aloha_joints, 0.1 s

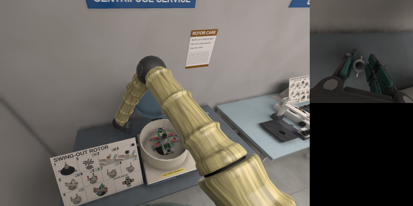R joints 106 -7 22 86 -108 -37 -47, 868 -14 51, 53 -22 -82, -39 -92 -1, 35. Torso joints 774. Base. Camera 135 -26 854, 75 -23 -62, -29 -96 0
[1.856, -0.119, 0.378, 1.500, -1.893, -0.653, -0.828, 0.31, 0.774, 0.000, 0.000, 0.000]

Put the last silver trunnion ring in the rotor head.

[1.940, -0.105, 0.401, 1.612, -1.910, -0.668, -0.795, 0.20, 0.774, 0.000, 0.000, 0.000]
